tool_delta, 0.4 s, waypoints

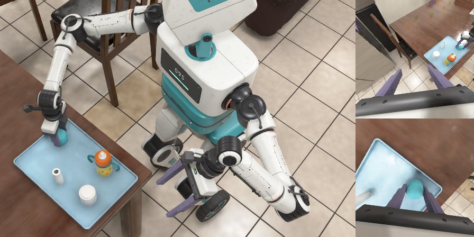R -344 1544 841, 0 100 0, 20 0 98, 56. L 56 1194 468, -57 81 -18, -30 0 95, 89. Base. Camera 1571, 6 85 52, 100 -7 0

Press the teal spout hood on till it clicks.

R484493464500500482489 B500500500
